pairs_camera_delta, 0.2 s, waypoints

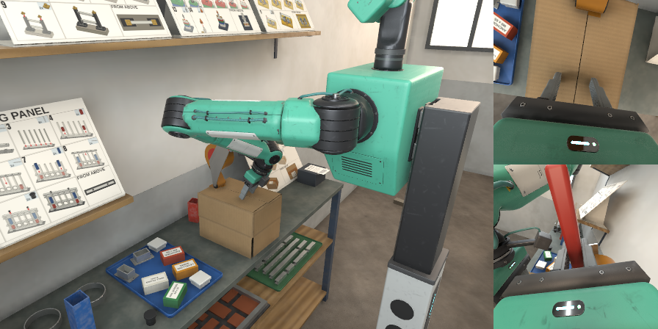R -62 -68 1291, -59 31 -74, -69 -67 27, 22. L 2 107 1327, -37 72 58, 59 -31 75, 54. Base. Camera 1619, 1 -92 -39

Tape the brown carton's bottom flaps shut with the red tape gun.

R: position x=+1 y=+3 z=+1 rotation rx=-0.4 ry=+0.4 rz=-0.9 grip=-22 | L: position x=-3 y=-8 z=-7 rotation rx=-0.3 ry=+0.2 rz=-0.4 grip=+11 | base forward=+0 left=+0 turn_left=+0.0
